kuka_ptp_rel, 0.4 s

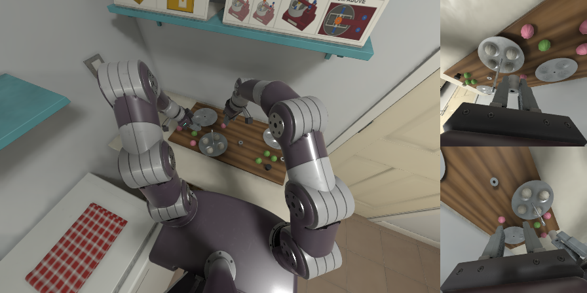R joints -33 34 15 70 10 48 -33, 501 130 226, 14 24 -96, -87 50 0, 40. L joints 31 15 25 104 50 41 -120, 443 290 186, 34 -38 -86, 75 67 0, 23. Torso joints 783. Base. Head 18 57. Camera 9 23 766, 51 16 -84, 30 -95 0

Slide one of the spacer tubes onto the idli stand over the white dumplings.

R: PTP_REL {A1 -0.07, A2 -0.02, A3 -0.02, A4 -0.02, A5 -0.05, A6 0.04, A7 0.11}
L: PTP_REL {A1 -6.79, A2 -3.04, A3 -1.80, A4 1.18, A5 -3.17, A6 2.43, A7 3.65}
L: GRIP(15.3)
